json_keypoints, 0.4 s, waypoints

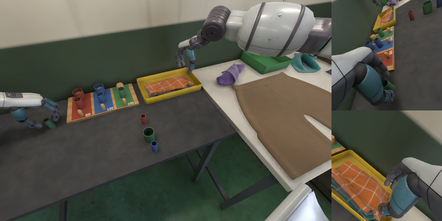R 718 -461 128, 0 0 -100, 100 0 0, 52, tips 21 22 153, 30 94 154, 6 94 154. L 791 192 50, 0 -1 -100, -20 98 -1, 38, tips 21 -29 153, 29 -87 154, 6 -87 155. Head -32 49. Camera 219 -41 529, 56 -35 -75, -52 -85 0
{"right": {"points": [717.9, -461.4, 247.7, 681.7, -461.5, 127.8, 753.5, -461.2, 127.6], "thumb": [21.4, 21.8, 153.0], "index": [29.9, 94.1, 154.5], "middle": [5.8, 94.0, 154.1]}, "left": {"points": [791.2, 192.9, 170.3, 784.8, 220.6, 50.1, 796.5, 163.5, 50.4], "thumb": [21.2, -28.5, 152.9], "index": [29.4, -87.4, 154.4], "middle": [6.1, -86.9, 154.5]}, "head": [-0.550, 0.849]}

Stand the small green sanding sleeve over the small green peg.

{"right": {"points": [717.9, -461.4, 247.3, 681.5, -461.5, 127.4, 753.7, -461.2, 127.3], "thumb": [21.2, 21.2, 153.0], "index": [29.9, 93.7, 154.4], "middle": [5.9, 93.5, 154.1]}, "left": {"points": [791.2, 192.8, 164.1, 785.1, 219.9, 43.9, 796.5, 164.1, 44.3], "thumb": [21.2, -29.5, 152.9], "index": [29.4, -86.4, 154.4], "middle": [6.1, -84.9, 154.5]}, "head": [-0.545, 0.849]}
